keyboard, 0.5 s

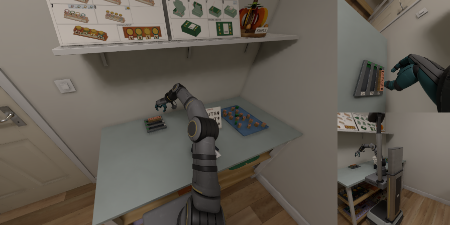R -55 483 646, -4 98 21, -98 -8 20, 18, tips 12 18 105, 13 61 105, 5 36 62. Base. Camera 677, 0 62 79, 100 0 0

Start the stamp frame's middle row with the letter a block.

> d60 s44 i6 q32 l1 x1
